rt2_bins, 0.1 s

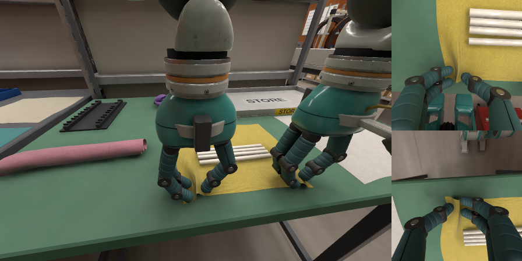R 332 -209 17, 0 0 -100, 1 100 0, 11, tips 0 -14 145, 12 14 146, -12 14 147. L 335 -35 17, -1 0 -100, -2 -100 0, 12, tips 0 16 145, 12 -14 146, -12 -13 146. Base. Head -9 31. Camera 197 -13 202, 84 -13 -52, -15 -99 0

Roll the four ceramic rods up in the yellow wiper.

0 128 129 128 128 128 128 249 128 129 128 128 127 128 128 127 128 128 127 128 128 128 128 244 128 127 128 128 129 128 128 129 128 128 128 128 128 128
